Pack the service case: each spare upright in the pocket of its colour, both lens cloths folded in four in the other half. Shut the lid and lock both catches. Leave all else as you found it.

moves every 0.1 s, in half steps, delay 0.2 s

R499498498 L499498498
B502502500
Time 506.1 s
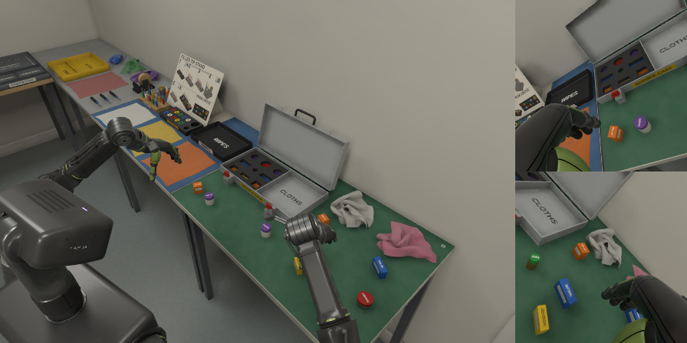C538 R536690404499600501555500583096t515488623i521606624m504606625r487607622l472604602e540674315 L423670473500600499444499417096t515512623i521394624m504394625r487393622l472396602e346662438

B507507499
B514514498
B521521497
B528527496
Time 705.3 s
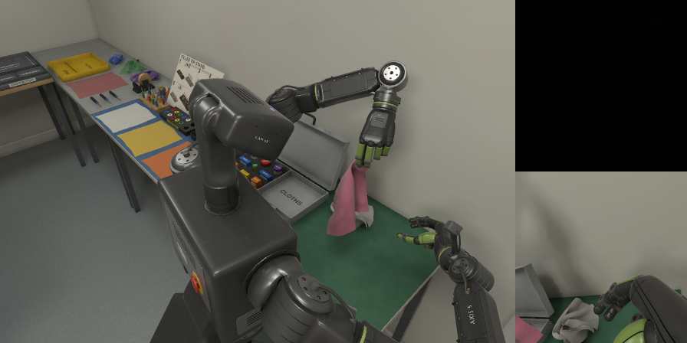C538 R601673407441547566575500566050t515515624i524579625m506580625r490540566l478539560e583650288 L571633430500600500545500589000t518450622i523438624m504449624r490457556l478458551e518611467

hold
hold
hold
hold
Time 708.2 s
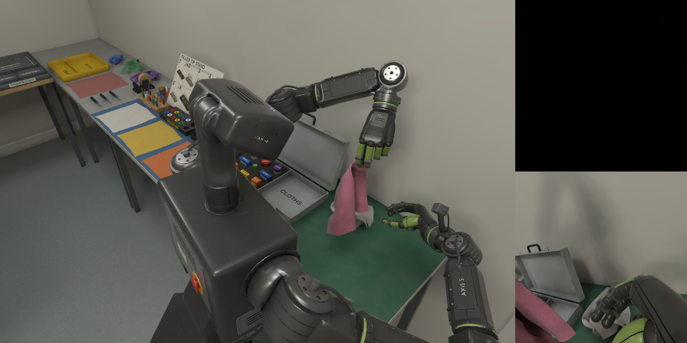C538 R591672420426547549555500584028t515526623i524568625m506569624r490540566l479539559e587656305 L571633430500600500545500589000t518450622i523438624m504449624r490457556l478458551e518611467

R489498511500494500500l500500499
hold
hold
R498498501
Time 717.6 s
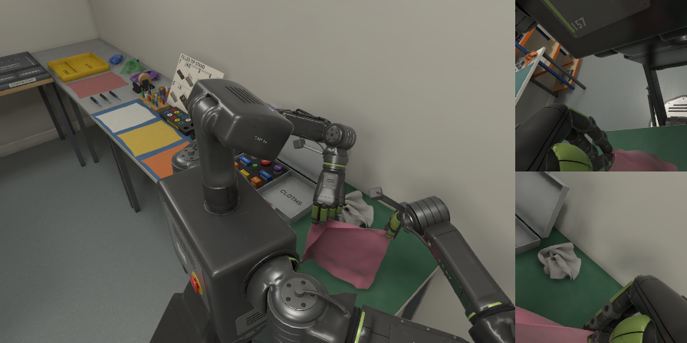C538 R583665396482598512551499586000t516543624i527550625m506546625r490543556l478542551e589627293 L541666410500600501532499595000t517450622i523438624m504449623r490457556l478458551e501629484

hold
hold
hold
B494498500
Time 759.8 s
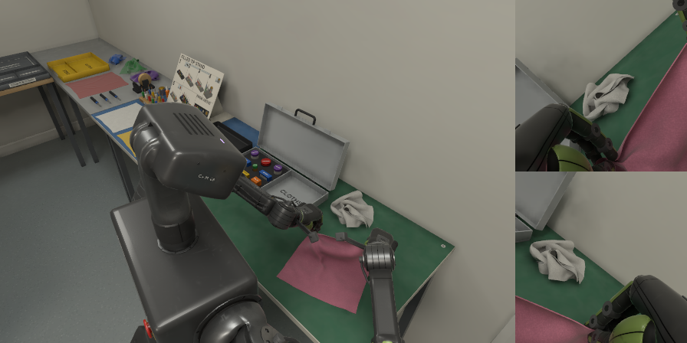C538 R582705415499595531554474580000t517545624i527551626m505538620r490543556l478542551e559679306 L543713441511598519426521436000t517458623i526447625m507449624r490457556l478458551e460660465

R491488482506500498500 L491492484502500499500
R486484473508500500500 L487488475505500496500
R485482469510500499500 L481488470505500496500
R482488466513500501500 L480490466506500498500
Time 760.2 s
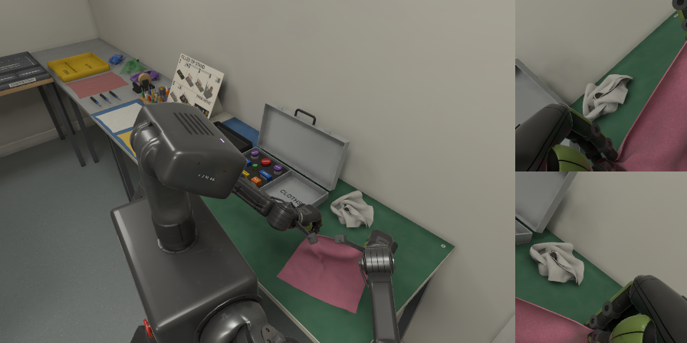C538 R581703413500594534553472580000t517545624i527551626m505538620r490543556l478542551e558680303 L542712439512597520426522436000t517458623i526447625m507449624r490457556l478458551e460660465

R482494464515500500500e479518454 L480490466506500498500
R479500462515500500500 L480494464507500496500
R477506461515500500500 L478496465509500495500
R477510461515500500500 L478500465511500495500
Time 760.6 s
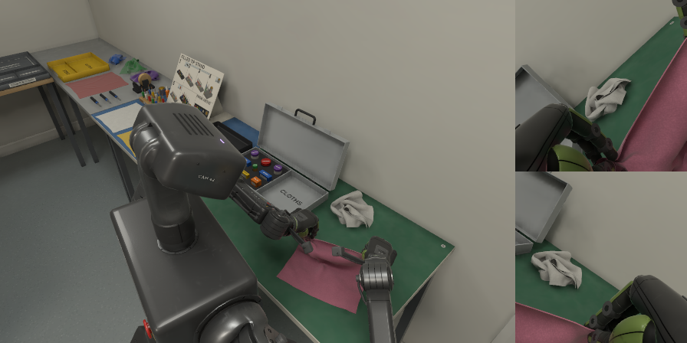C538 R578702407500591541554465577000t517545624i527551626m505538620r490543556l478542551e555683294 L539710433514596523427526437000t517458623i526447625m507449624r490457556l478458551e462663463

R479512462513498501500 L478502465511500495500e519518484
R480514464513498501500 L478506465509500495500e518518483
R480518466511500501500 L480508466507500496500e516520481
R481520468509500502500 L478512467505500496500e513522480
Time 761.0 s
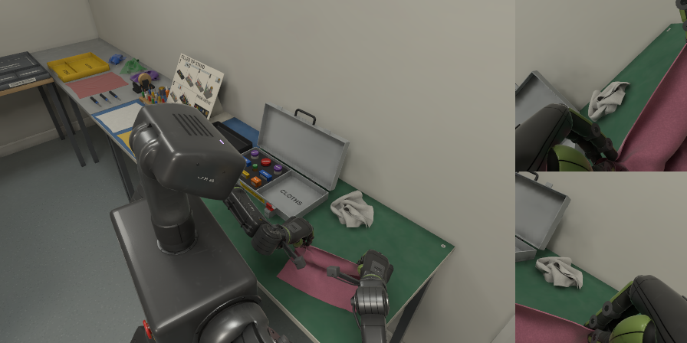C538 R573704398499586551553457573000t517545624i527550626m505538620r490543556l478542551e550686282 L534710425518593531428534440000t517458623i526447625m507449624r490457556l478458551e465667460

R481524470508498500500 L479516469506500498500
R481526470508498500500 L481518470504500499500
R481526470506500500500 L481520470504498499500
R482528474 L482522472
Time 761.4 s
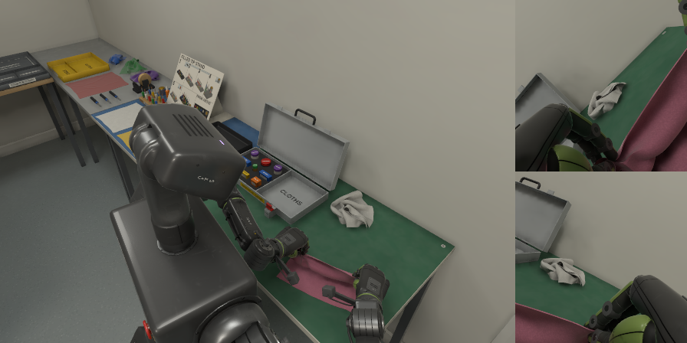C538 R569709392499582557553452570000t517545624i527550626m505538620r490543556l478542551e544687273 L530713418520592535429538441000t517458623i526448625m507449624r490457556l478458551e468672456

R483530476502500499500e469508479 L482522474502500499500
R488528480502500499500e469510484 L484522480
R489522484e476508488 L486520481
R492516488e487502491 L490514486
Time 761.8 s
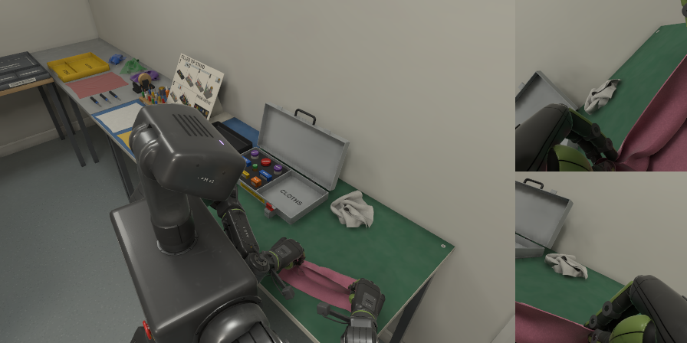C538 R566715386499581559553450569000t517545624i527550626m505538620r490543556l478542551e537688267 L527718412521591536429540442000t517458623i526447625m507449624r490457556l478458551e469677451

R493512491e492500494 L493510491
Re497500497 L495504495
R498502499
hold
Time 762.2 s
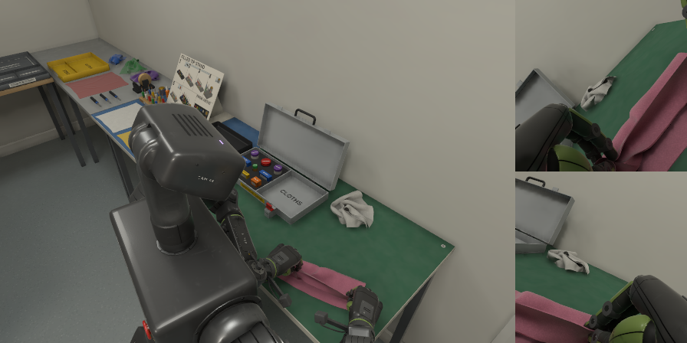C538 R565719384499580559553450568000t517545624i527550626m505538620r490543556l478542551e534689265 L525721410521591536429540441000t517458623i526447625m507449624r490457556l478458551e469679449

hold
R502490508 L504492507
R506482515498500501500 L509486516
R511474524496500501500 L513480525498500501500
R513466532496500499500 L515476533
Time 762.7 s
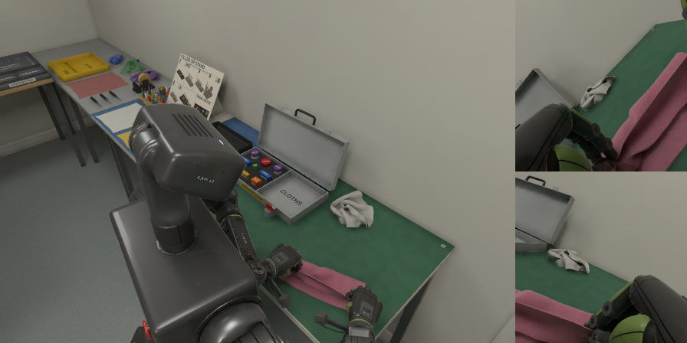C538 R565719384499580559553450568000t517545624i527550626m505538620r490543556l478542551e534689266 L526720410521591536429540441000t517458623i526447625m507449624r490457556l478458551e469679449

R516462535496500499500 L518472536496500501500e495468528
R516462535494500500500 L518470536496500501500
R518466536494500502500 L521472538496500501500
R519468538494500502500 L521478540494500502500
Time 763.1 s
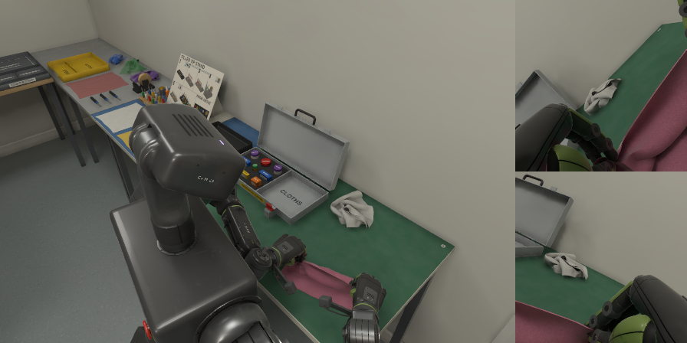C538 R568713391499582557553452570000t517545624i527550626m505538620r490543556l478542551e540689272 L529716416520592535429538441000t517458623i526447625m507449624r490457556l478458551e468674454

R522474542489500499500 L522484542493500504500
R524482543485500498500 L522488544493500504500
R525486545485502500500e529492567 L524492543493500504500e487470522
R525486545485502500500e525492568 L524492543491500505500e489470522
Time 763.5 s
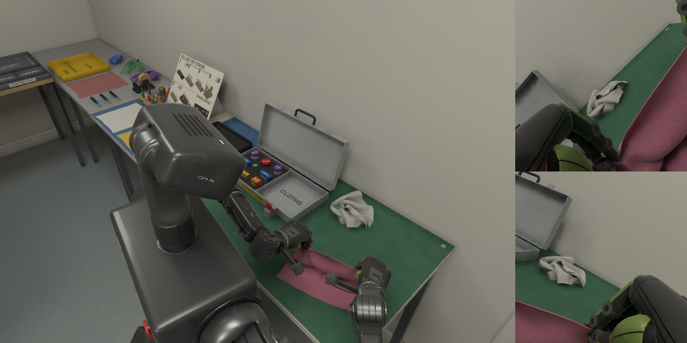C538 R573707399499586552553457573000t517545624i527550626m505538620r490543556l478542551e547688282 L534712425518593531428534439000t517458623i526447625m507449624r490457556l478458551e465668459

R521488540485500500500 L521492540493500504500e488474518
R517490533487500499500 L517492533494500502500
R513490525491500498500 L511494524494500502500
R509492516495500497500 L508494514
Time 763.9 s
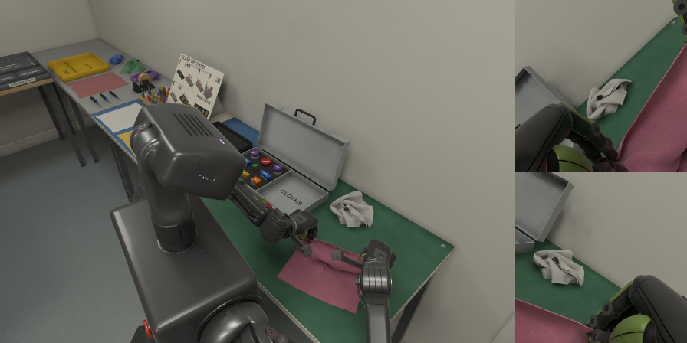C538 R578705409499591542554466577000t517545624i527551626m505538620r490543556l478542551e553685296 L539711434515596525427528438000t517458623i526447625m507449624r490457556l478458551e462662463

R504494507498500499500 L504496507
R500498500 L501496502500500500500
hold
hold
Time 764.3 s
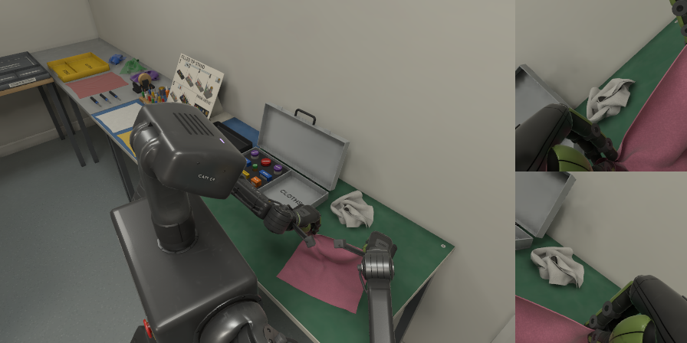C538 R580704413499593537553469579000t517545624i527551626m505538620r490543556l478542551e555683302 L542710438514596523427525437000t517458623i526447625m507449624r490457556l478458551e461660465

hold
R495500491502502501500 L493500491502500499500
R490502480506502500500 L489500482504500499500
R486506471510500499500 L484500473506500498500
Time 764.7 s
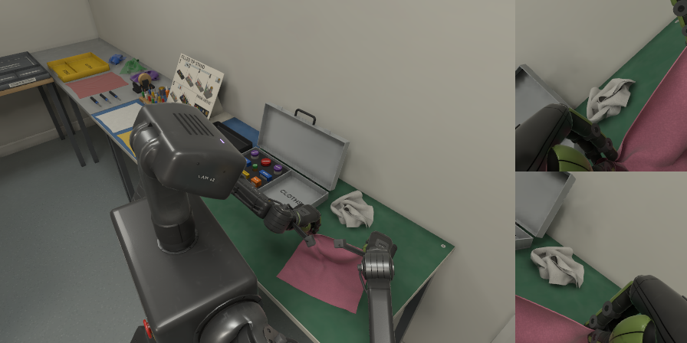C538 R580704413499593537553469579000t517545624i527551626m505538620r490543556l478542551e555683302 L542710438514596523427525437000t517458623i526447625m507449624r490457556l478458551e461660465

R482506466513500501500 L483502467508498498500
R479510462515500500500 L482504466507498496500
R479514462515500500500 L480506466507500496500
R480520464511500501500 L481512468508500498500
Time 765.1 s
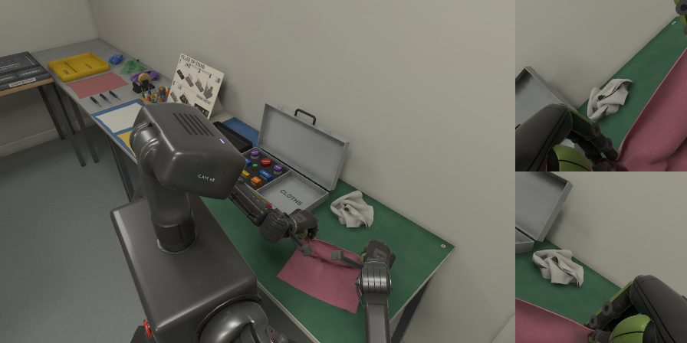C538 R577705407499590544554463576000t517545624i527551626m505538620r490543556l478542551e552686294 L538710432515595527427529438000t517458623i526447625m507449624r490457556l478458551e462663463

R481522468509500502500 L481518470508500498500e514520484
R481526470508498500500 L484520471505500496500e512518484
R481528470508498500500 L484522473505500496500
R481528470510500499500 L484524471506500498500
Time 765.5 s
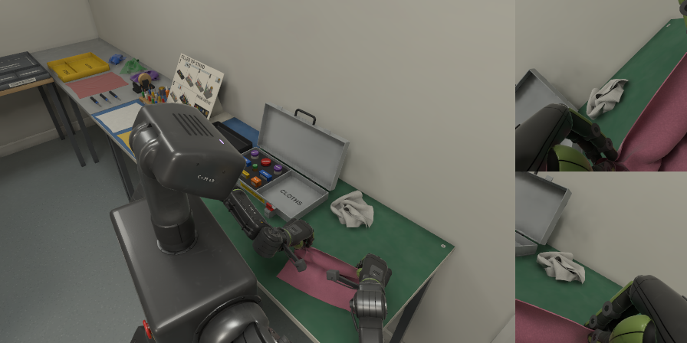C538 R573710400499586551554457572000t517545624i527550626m505538620r490543556l478542551e546689284 L535713426518593532428534439000t517458623i526447625m507449624r490457556l478458551e465668460

R481528470510500499500 L482524474506500498500
R484524473508500500500 L485520475503500497500
R488520478506500500500 L486516481503500497500
R489516484 L489512484
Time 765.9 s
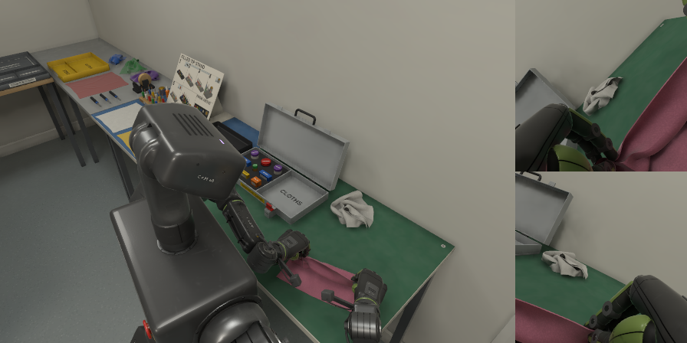C538 R570715394499583556554453570000t517545624i527550626m505538620r490543556l478542551e540690276 L532718421519592535429537441000t517458623i526447625m507449624r490457556l478458551e466673456

R492512488502498501500 L493508490502500499500
L496504495
hold
hold
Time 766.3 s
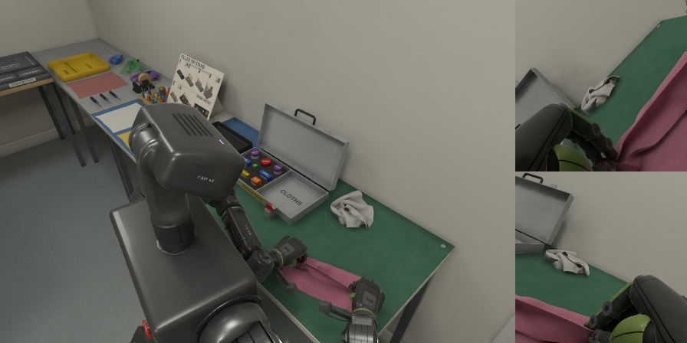C538 R568719390498581559553451569000t517545624i527550626m505538620r490543556l478542551e537690272 L530721418520591537429539441000t517458623i526447625m507449624r490457556l478458551e467676453

hold
R495500495 L495500495
R492504492 L492502492
R490506488 L490506488
R490506486 L489506484501500498500
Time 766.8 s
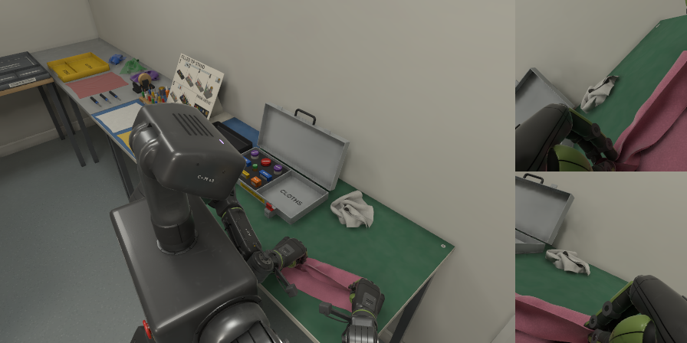C538 R568720390498581559553451569000t517545624i527550626m505538620r490543556l478542551e537690271 L530722417520591536429539441000t517458623i526447625m507449624r490457556l478458551e467676453

R489508484 L487506483e508508490
R489510482 L487508483
R489510482501500498500 L487508483
R489510482 L487508483
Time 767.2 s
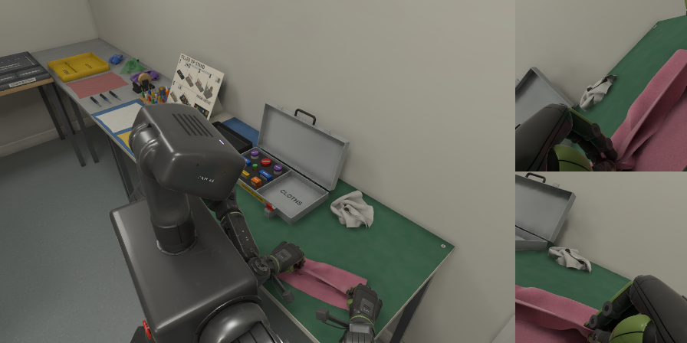C538 R566722387498581559553451569000t517545624i527550626m505538620r490543556l478542551e535690269 L528723414521590537429540442000t517458623i526447625m507449624r490457556l478458551e467678451

R490508486 L487508485
R490508488 L490506486
R493506491 L493504490
R494504493 L494502493
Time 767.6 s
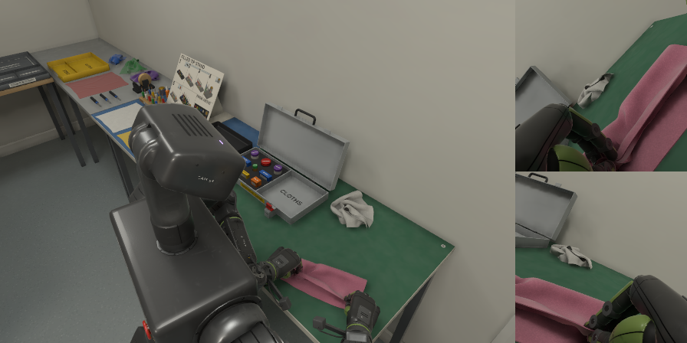C538 R564724384499580560553450568000t517545624i527550626m505538620r490543556l478542551e532690266 L525725410521590537429540442000t517458623i526447625m507449624r490457556l478458551e467681448

L495500495
L497500497
hold
hold
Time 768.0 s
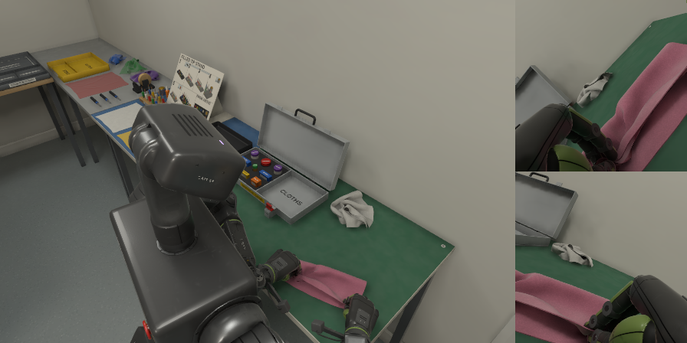C538 R563725382499580560553450568000t517545624i527550626m505538620r490543556l478542551e531690265 L525726409521590537430540442000t517458623i526447625m507449624r490457556l478458551e467682447

R498496499t502528485i492483492m499497497 L498498501i494515494
R498494499t500517491i496493497m501505501r500499502l500499501 L498496501t500484493i496507497m499505496r500501502l500501501
R498494499t498494499i498506500m502521505r500498506l500499503 L498494501t498504499i498492500m500490500r500503504l501501503
R498492501t498479501i498516500m502528507r500497506l501497506 L498492501t498519502i500482501m500481501r500502508l501503506e494504500
R498492501t498477502i497518499m501528506r500499507l501498507 L498492501t498522502i500486500m500481501l501502507e489508497
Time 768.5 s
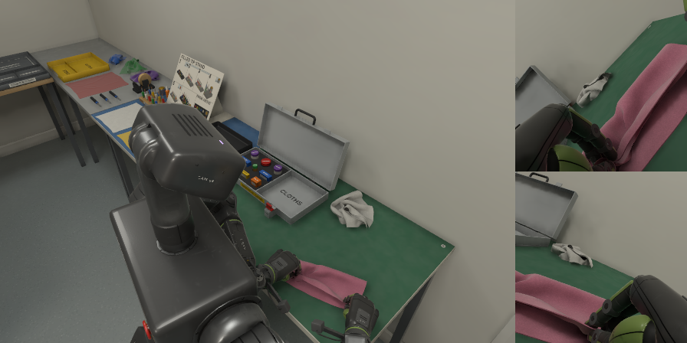C538 R563725382499580559553450568000t517546623i527553626m505539619r490542557l478541552e531690264 L525726409521591537429540442000t517458623i525446626m506448624r490458557l478459552e468682447

R498492501t497476501i498515498m499523502 L498492499i499488500m500488501r500500504e487510497
R498494501t499491500i499506499m499510500r500501503 Lt500506500i498495499r500500502l500500502e488508495
R498494499t500498500m500503500 L498496501t500501500i499498500m500499500l500500501
hold
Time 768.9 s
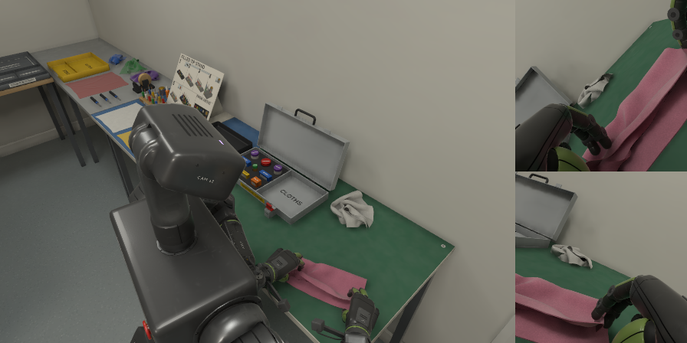C538 R563724382499580560553450568037t515521624i523572625m506572625r490540565l479539559e531690264 L525724409521591537429540442035t515478624i524429626m506428625r490460565l479461559e466683447

hold
Le495506497
hold
hold
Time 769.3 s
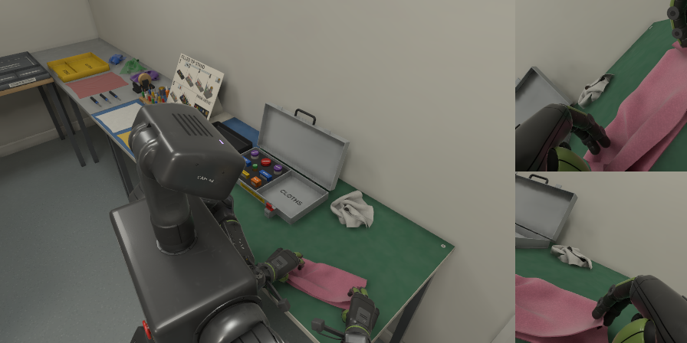C538 R563723382499580560553450568036t515521624i523572625m506573625r490541566l479539559e531690264 L525724409521591537429540442036t515479624i524428626m506428625r490460566l479461560e465683446

R500498500
hold
hold
hold
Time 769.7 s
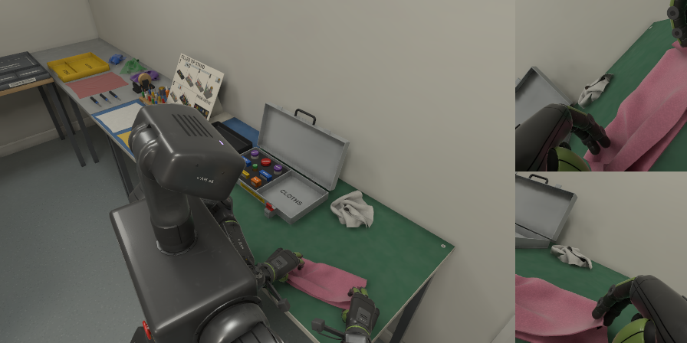C538 R563723382499580560553450568036t515521624i523572625m506573625r490541566l479539559e532690264 L525724409521591537429540442036t515479624i524428626m506428625r490460566l479461560e464684446

R494496493 L492494488e493512490
R490494486 L485490477e486524479
R488490480 L481484470499502502500e481526476
R488484480e484496481 L482476474497506505500e481520483
R495478483e487496485 L489470484494510508500e478510496
